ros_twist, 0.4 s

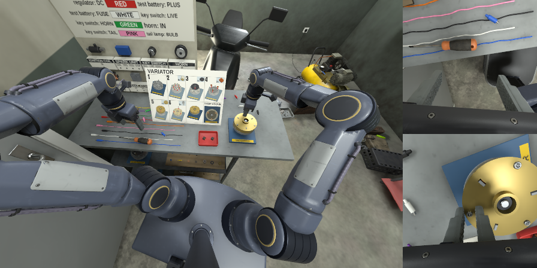R 569 -71 108, 0 0 -100, -100 3 0, 16. L 273 403 202, 0 0 -100, -3 -100 0, 80. Base. Head 17 59. Camera 38 21 675, 50 15 -85, 29 -96 0

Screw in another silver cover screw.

right_twist: {linear: {x: 0.001, y: 0.002, z: 0.005}, angular: {x: 0.00, y: 0.00, z: 2.09}}
right_gripper: {position: 0.016}
left_twist: {linear: {x: 0.000, y: 0.000, z: 0.000}, angular: {x: 0.00, y: 0.00, z: 0.00}}
left_gripper: {position: 0.080}
cmd_vel: {linear: {x: 0.000, y: 0.000}, angular: {z: 0.000}}
head: {pan: 0.00, tilt: 0.00}
